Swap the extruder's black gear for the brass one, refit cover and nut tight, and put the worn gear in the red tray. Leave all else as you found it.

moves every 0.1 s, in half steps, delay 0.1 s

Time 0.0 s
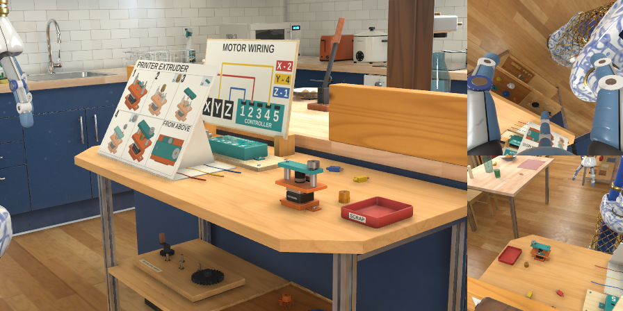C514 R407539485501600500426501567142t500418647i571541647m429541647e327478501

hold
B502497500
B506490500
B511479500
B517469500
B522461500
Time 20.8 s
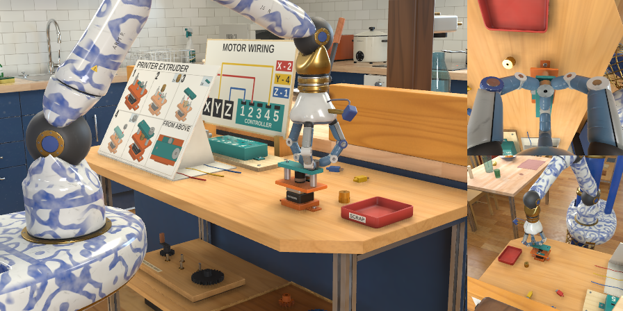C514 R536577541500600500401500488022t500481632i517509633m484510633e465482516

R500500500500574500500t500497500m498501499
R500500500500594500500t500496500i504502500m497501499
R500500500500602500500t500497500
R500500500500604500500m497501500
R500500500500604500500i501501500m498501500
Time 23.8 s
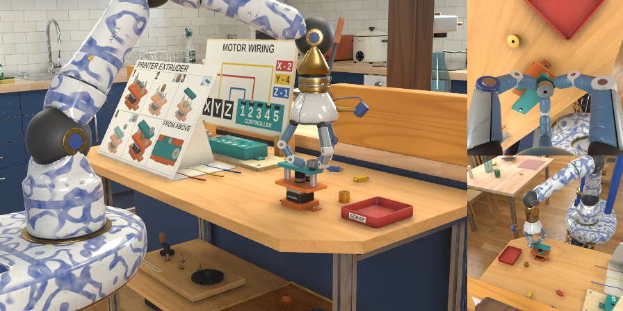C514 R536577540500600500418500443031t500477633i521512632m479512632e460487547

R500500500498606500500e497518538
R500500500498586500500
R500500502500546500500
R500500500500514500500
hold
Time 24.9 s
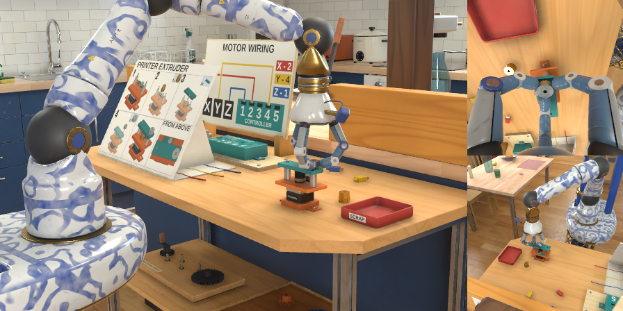C514 R536578540500600500400500503023t500481633i517510633m483510632e459490553

Ri500501500
R498500500500488500500t500501499i498499499m501500499
R500500500500460500500t500505498i495497497m504498497
R500500498500432500500t500507497i492495495m506497496
R500500498500408500500i492495495m507496496
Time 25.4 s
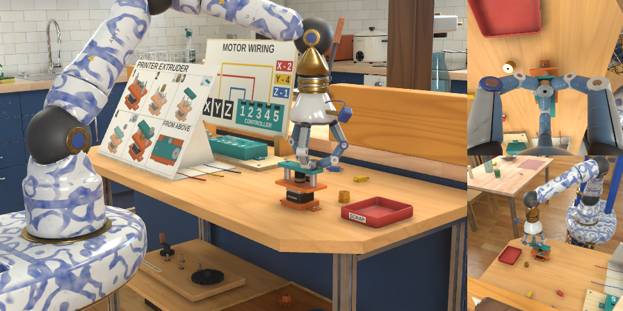C514 R536578540500600500402500483020t500481632i515509633m484508632e459489551

R500498498500394500500t500505497m508497495
R500498500500390500500
R500498500500390500500
R500498500502390500500
R500498500502390500500
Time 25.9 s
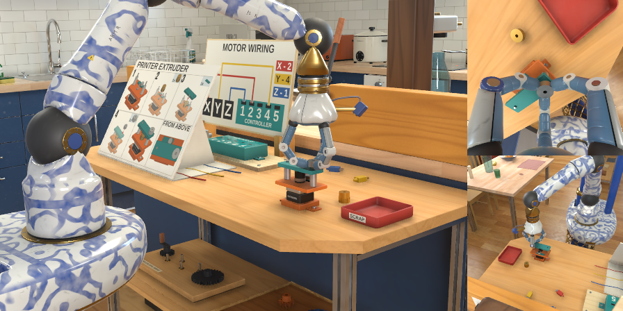C514 R536578540500600500461500408019t500482632i515509632m485508632e460485543

R500498500500390500500
R500498500500390502500
R500498500500390502500
R500498500500390500500
R500498500502390500500
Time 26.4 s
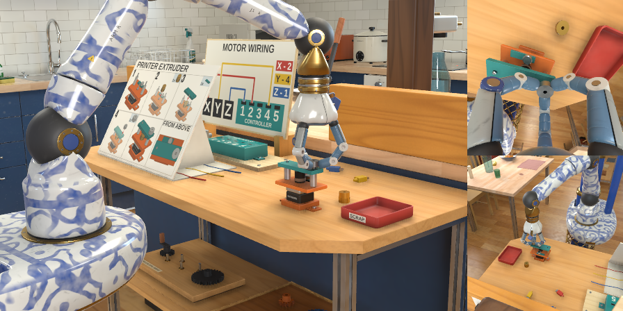C514 R536578540500600500560500420019t500482632i515510632m485508632e461483536

R500498500502390502500
R500498500500390500500
R500498500500390500500i493494495m508498496
R498498500500390502500
R498498500500390502500
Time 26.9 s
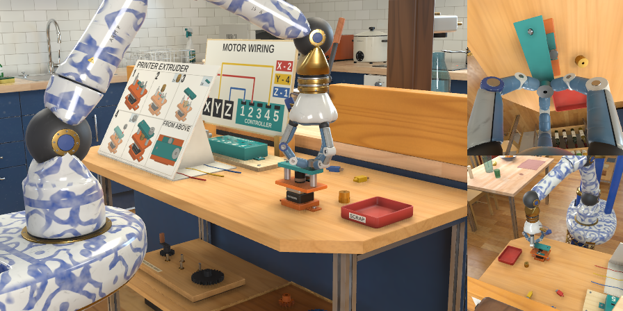C514 R536577540500600500600500501019t500482632i515509632m485508632e461482531

R498498500500388500500
R498498500502390500500
R498498500502390502500
R500498500500390500500
R498498500500390500500
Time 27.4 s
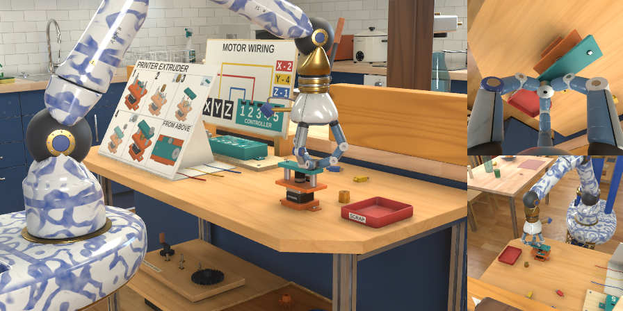C514 R536577540500600500540500591019t500482632i515509632m485508632e463482525

R498498500500390500500
R498498500500390500500
R498498500500390500500
R498498500500388502500m509499495
R498498500500390502500
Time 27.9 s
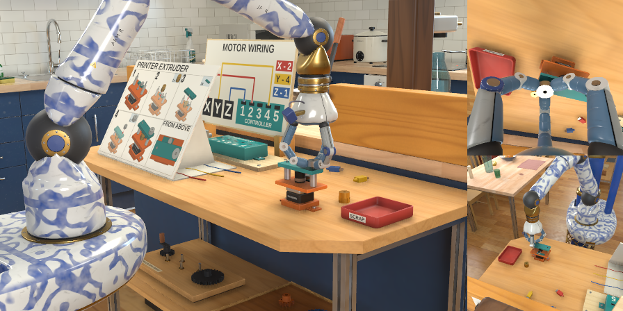C514 R536577541500600500442500581019t500482632i515509632m485508632e464482520

R498498500502390500500
R498498498502390500500
R500498498500390500500
R500498498500406500500
R500498500500450500500
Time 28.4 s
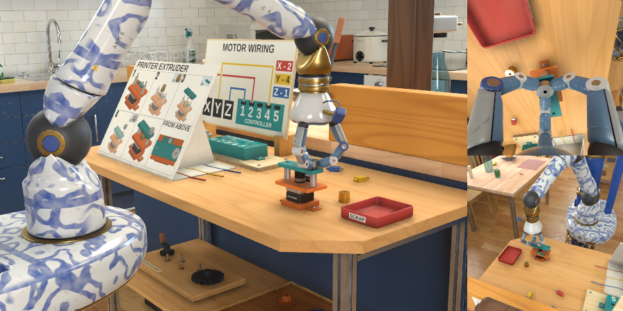C514 R536577541500600500400500492019t500482632i515509632m485509632e465482515

R500498500500486500500
hold
hold
R500498498500504500500t500503498i495497497m505499498
R500498498500508500500t500501500i499499500m501500500
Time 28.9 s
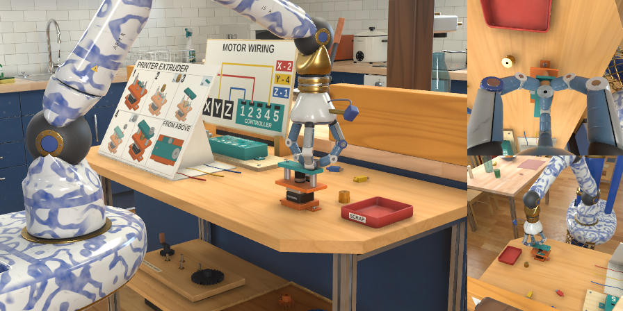C514 R536577541500600500402500479019t500482632i515509632m486509632e465482515

R500498498500520500500t500499500i501500500m499500500
R500498500500536500500t500498500i501501500m499501500
R498498500500564500500t500498499i502501499m499501499
R498500500500590500500t500497499i502502499m498501499
R500500500500602500500t500497500i503502500m497502499
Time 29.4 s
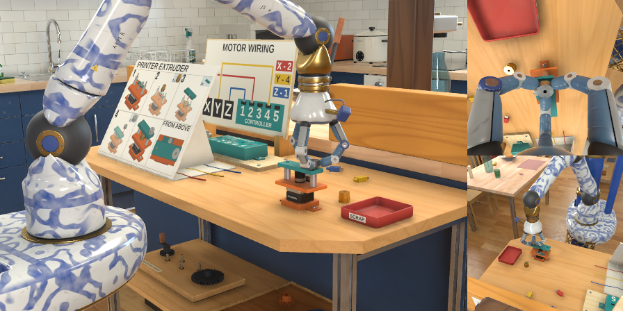C514 R536577540500600500400500508023t500480632i517510633m484510632e465482516

R502500500500604500500m497501500
R500500500498606500500i502501500
R500500500498606500500t500499500
R500498500500604498500m499500501
R500498500500604498500
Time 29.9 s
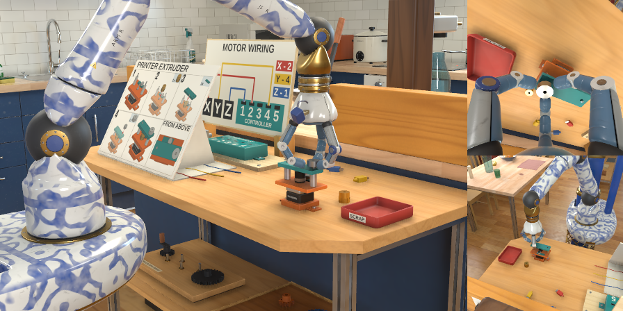C514 R536577540500600500461500592030t500477632i520512632m481511632e463482522

R500500500500604500500t500499501
R500500500500604500500
R500500500500604500500
R500500500500604500500m499501500
R500500500498604500500
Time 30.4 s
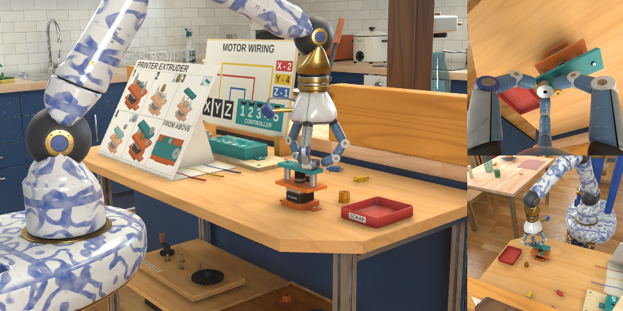C514 R536577540500600500555500583031t500476633i520512632m480511632e462482526

R500500500498604500500
R500500500500604500500
R500500500500604500500
R500500500500604500500
R500500500500604498500
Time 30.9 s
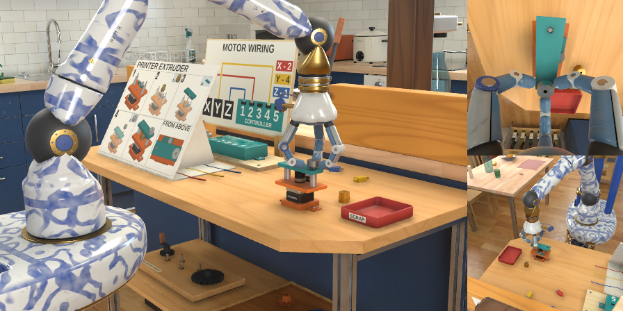C514 R536577540500600500600500500032t500476633i520512632m479512633e462483531

R500500500500604498500
R498500500500606500500
R500500500498606500500
R500500500498604500500
R500500500500604500500e496508528
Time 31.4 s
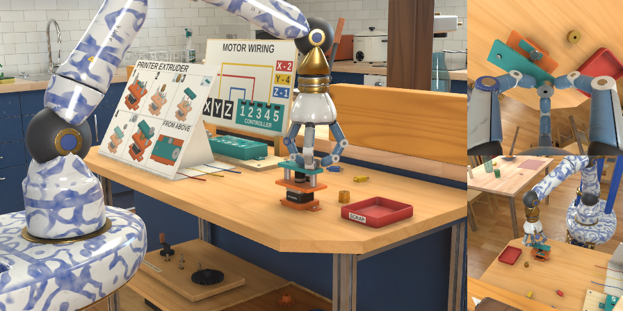C514 R536577540500600500555500416032t500476633i520512632m479512633e461484537

R500500500500604498500
R500498500500604498500
R500500500500604500500
R500500500500606500500
R500500500498606500500
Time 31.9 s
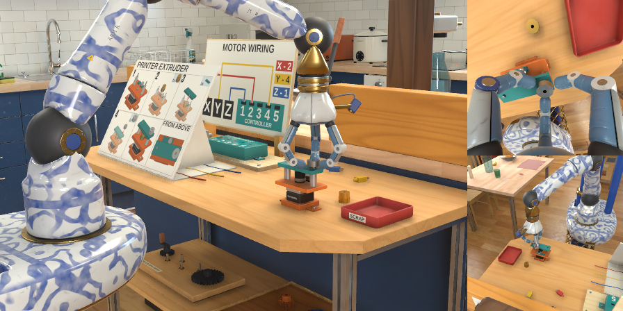C514 R536577540500600501470501405032t500476633i520512632m479512633e460485542

R498500500498604500500
R500500500500604500500
R500500500500604500500
R500500500500598500500
R500500502500560500500
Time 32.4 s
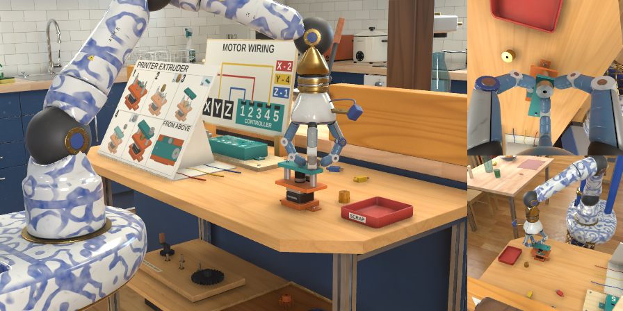C514 R536578540500600500402500483032t500476633i520512632m479512633e459490552

R500500500500520500500
hold
hold
R502498500500502500500t500503500i498499501m502498500
R502498500500506500500t500506500i496498501m504497500
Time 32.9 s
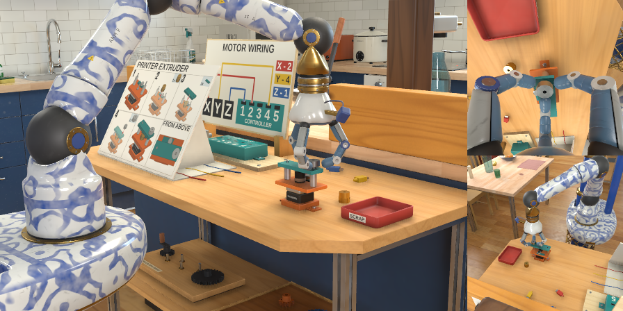C514 R536578540500600500400500500032t500476633i520512632m479512633e459490552

hold
Rt500504500i495497500m504498500
Rt500503500i495497500m504498500
R500498500500494500500t500499499i500499499m504498500
R500500500500470500500t500500499i498498498m501499499
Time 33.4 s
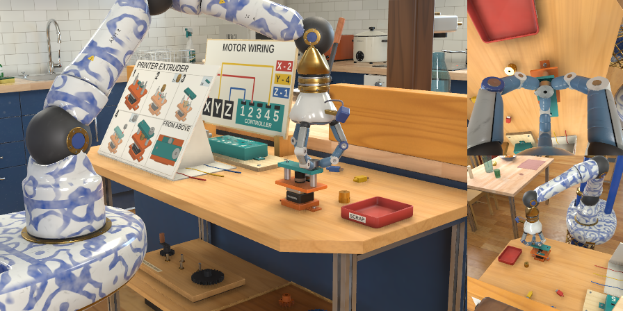C514 R536577540500600500400500502021t500482633i516510634m484509633e459490552

R500500500500440500500t500503498i495497496m504498497
R500500500500414500500t500505497i492495495m506497496
R500498498500398500500t500505497i492495495m507498496
R500498500500392500500t500505497m508497495
R500498500500392500500i492494495
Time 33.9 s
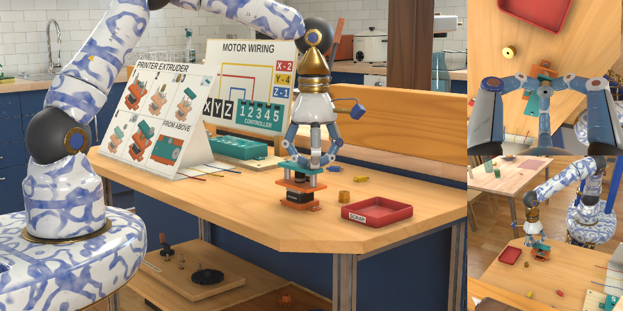C514 R536577540500600500423500437019t500482632i515509632m484508632e459487546

R500498498500390500500
R500498498500390500500
R500498500502392500500i493494495
R500498500502392502500
R500498500500392502500
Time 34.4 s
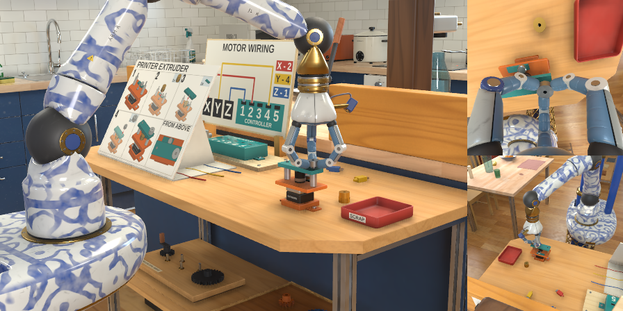C514 R536577540500600500505500400019t500482632i514509632m484507632e460484540

R500498500500390500500
R500498500502390500500
R500498500502390500500m509499495
R500498500500392500500
R500498500500392502500
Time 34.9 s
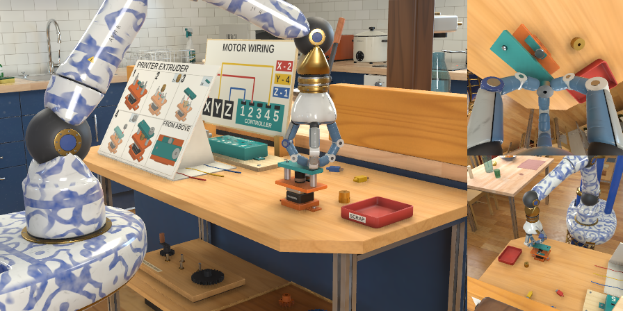C514 R536577540500600500592500462019t500482632i515509632m484507632e461483532

R500498500500392502500
R500498500500392500500
R500498500500390500500
R500498500500390502500
R500498500500392502500
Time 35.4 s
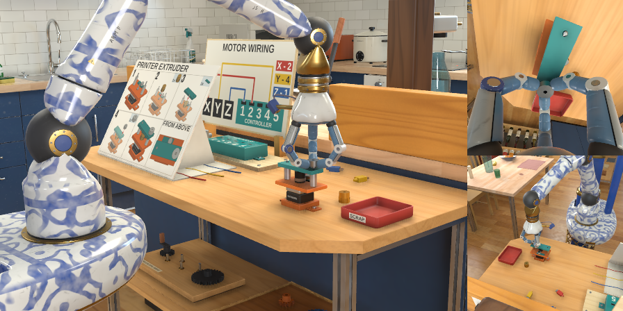C514 R536577540500600500581500559019t500482632i515509633m485508632e462482527

R500498500502390500500
R500498500502390500500
R500498500500390500500
R500498500500392500500
R498498500500392500500
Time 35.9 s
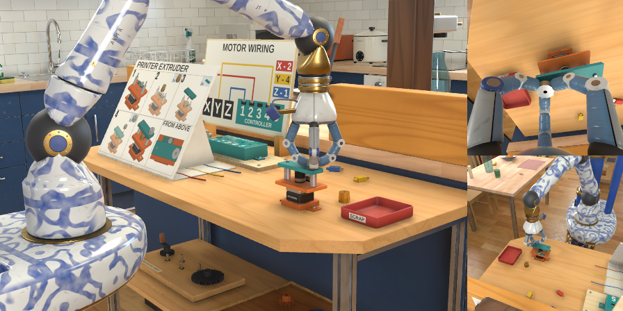C514 R536577540500600500490500600019t500482632i515509633m485508632e463482522

R498498500500390500500
R500498500500392502500
R500498500500392502500
R498498500500390500500i493493495
R498496500502392500500
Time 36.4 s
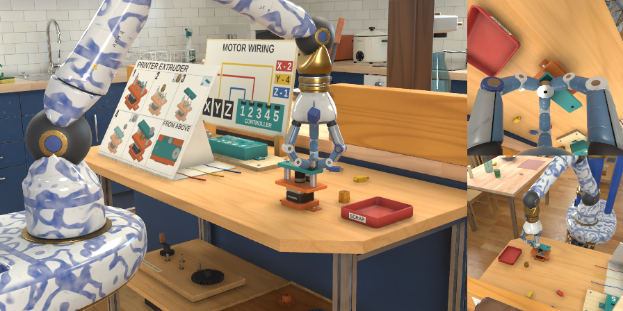C514 R536577541500600500410500543019t500482632i515509633m485508632e465482518

R500496498502398500500
R500494498500430500500
R500492500500464500500
R500496500500486500500
Rt500504498i492496495m505498497
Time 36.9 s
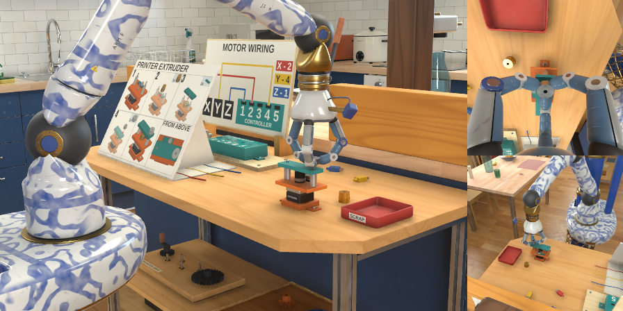C514 R536576541500600500402500479019t500482632i516507633m486509631e465482515

Rt500503498i493497496m504498498
hold
R500498500
R500492500
R498488498500502500500
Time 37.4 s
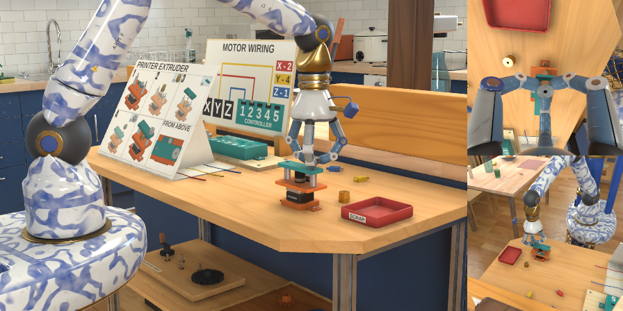C514 R536575541500600500402500479019t500482632i516508633m485508631e465482515

R495482488500516500500
R490478473500534500500
R483484457500556500500
R478492444500576500500i492496495m505498497
R476496440500586500500t500504498m506497497
